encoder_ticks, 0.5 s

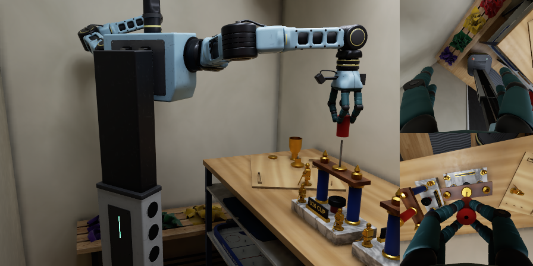R joints 79 141 -81 96 -82 91 95, 74 -666 323, -1 -1 -100, 76 65 -1, 7, tips 19 -11 131, 19 12 131, -19 12 130, -19 -11 131. L joints 116 66 -90 122 -68 105 -32, 368 241 420, 0 0 -100, 0 -100 0, 112, tips 19 66 131, 19 -66 131, -19 -66 131, -19 66 131. Torso joints 864. Base. Camera -1031 -885 534, 82 52 -23, 54 -84 -1
2951,3656,1125,3141,1111,3085,3125,7,19,-11,131,19,12,131,-19,12,130,-19,-11,131,3370,2802,1026,3432,1277,3240,1688,112,19,66,131,19,-66,131,-19,-66,131,-19,66,131,864,0,0,2048

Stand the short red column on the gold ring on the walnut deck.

2960,3653,1090,3137,1108,3060,3119,6,18,-11,131,19,11,131,-19,12,130,-19,-9,131,3370,2802,1026,3432,1277,3240,1688,112,19,66,131,19,-66,131,-19,-66,131,-19,66,131,864,0,0,2048
